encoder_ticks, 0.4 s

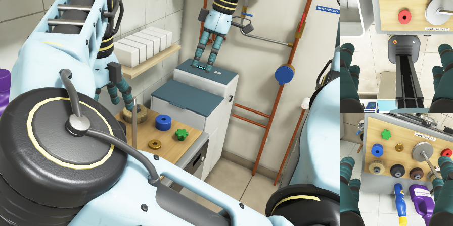R joints -6 129 21 112 -47 75 103, 426 -279 332, 16 14 -98, -29 95 8, 112, tips 19 -66 131, 19 66 131, -19 66 131, -19 -66 131. L joints 124 30 -101 89 -61 97 -32, 464 106 334, 0 0 -100, 0 -100 0, 112, tips 19 66 131, 19 -66 131, -19 -66 131, -19 66 131. Torso joints 731. Base. Camera 130 452 678, 39 -72 -57, -85 -51 7
1984,3516,2292,3318,1514,2903,3219,112,19,-66,131,19,66,131,-19,66,131,-19,-66,131,3460,2386,895,3060,1357,3150,1684,112,19,66,131,19,-66,131,-19,-66,131,-19,66,131,731,0,0,2048

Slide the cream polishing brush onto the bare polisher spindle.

2086,3346,2154,3249,1416,2817,2744,112,19,-66,131,19,66,131,-19,66,131,-19,-66,131,3461,2385,895,3058,1357,3151,1684,112,19,66,131,19,-66,131,-19,-66,131,-19,66,131,730,0,0,2048
